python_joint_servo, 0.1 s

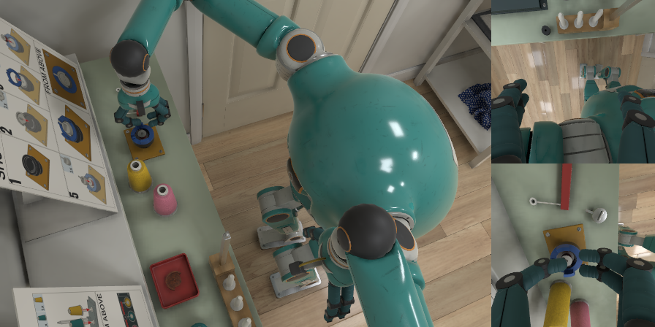R joints 109 79 -60 115 102 -97 -117, 471 -223 69, -1 1 -100, -100 0 1, 15, tips 0 -16 130, 12 15 131, -12 15 130. L joints 151 102 -55 140 -29 108 -5, 220 248 233, 0 0 -100, 0 -100 0, 126, tips 0 75 145, 12 -74 147, -12 -74 147. Torso joints 319. Base. Camera 462 362 989, -20 -41 -89, -96 26 9
right.servo_j([1.904, 1.382, -1.045, 2.007, 1.775, -1.696, -2.046])
right.gripper.move(0.015)
right.move_thumb(0.000, -0.016, 0.130)
right.move_index(0.012, 0.015, 0.131)
right.move_middle(-0.012, 0.015, 0.130)
left.servo_j([2.639, 1.781, -0.968, 2.450, -0.498, 1.887, -0.081])
left.gripper.move(0.126)
left.move_thumb(0.000, 0.075, 0.145)
left.move_index(0.012, -0.074, 0.147)
left.move_middle(-0.012, -0.074, 0.147)
torso.move(0.319)
base.move(0.000, 0.000, 0.000)

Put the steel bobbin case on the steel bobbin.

right.servo_j([1.866, 1.506, -1.025, 2.083, 1.834, -1.676, -1.848])
right.gripper.move(0.013)
right.move_thumb(0.000, -0.016, 0.128)
right.move_index(0.012, 0.014, 0.130)
right.move_middle(-0.012, 0.014, 0.130)
